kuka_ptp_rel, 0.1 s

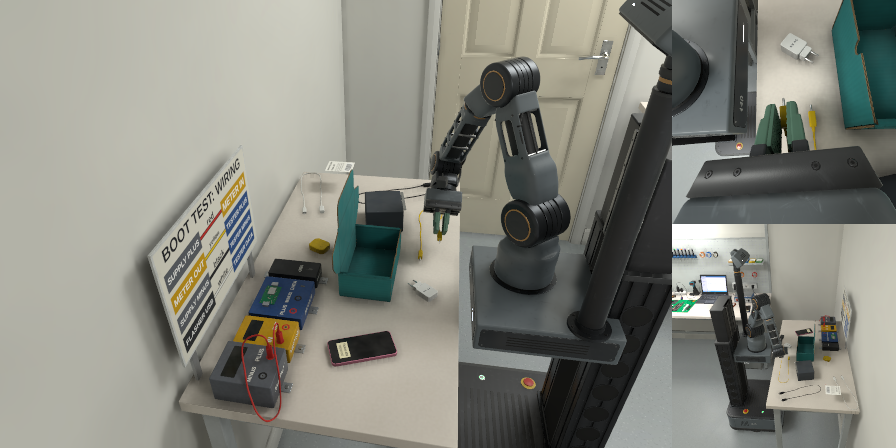R joints 51 20 134 32 74 11, 267 -101 910, 1 79 -61, 99 6 9, 11. Torso joints 463. Base. Camera 306 1020 1682, 18 -81 -56, -98 -19 -4

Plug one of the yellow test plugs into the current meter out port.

PTP_REL {A1 -1.17, A2 -6.45, A3 -0.87, A4 -1.09, A5 2.41, A6 1.89}
GRIP(0.1)
